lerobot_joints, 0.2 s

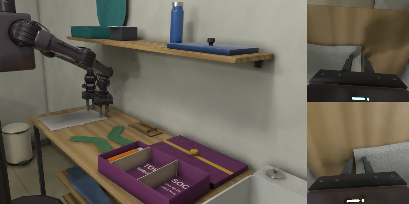R joints 65 2 -95 40 -69 -10 39, 540 -43 20, -3 0 -100, -100 3 3, 31. L joints 66 17 -94 51 -68 -10 32, 543 137 19, -4 0 -100, 100 -2 -4, 31. Torso joints 842. Base. Camera -304 -1539 607, 62 73 -28, 77 -64 2
{"right_j1.pos": 65.5, "right_j2.pos": 1.7, "right_j3.pos": -95.0, "right_j4.pos": 39.8, "right_j5.pos": -68.8, "right_j6.pos": -10.4, "right_j7.pos": 38.7, "right_grip.pos": 28, "left_j1.pos": 65.7, "left_j2.pos": 16.6, "left_j3.pos": -94.4, "left_j4.pos": 51.0, "left_j5.pos": -67.9, "left_j6.pos": -9.8, "left_j7.pos": 32.2, "left_grip.pos": 28, "t1.pos": 842.1, "forward.pos": 0.0, "left.pos": 0.0, "turn_left.pos": 0.0}

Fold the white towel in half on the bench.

{"right_j1.pos": 64.6, "right_j2.pos": -0.1, "right_j3.pos": -95.5, "right_j4.pos": 35.8, "right_j5.pos": -67.4, "right_j6.pos": -9.2, "right_j7.pos": 36.6, "right_grip.pos": 26, "left_j1.pos": 64.9, "left_j2.pos": 15.4, "left_j3.pos": -94.9, "left_j4.pos": 48.6, "left_j5.pos": -66.5, "left_j6.pos": -9.5, "left_j7.pos": 31.0, "left_grip.pos": 28, "t1.pos": 842.2, "forward.pos": -0.1, "left.pos": 0.0, "turn_left.pos": 0.0}
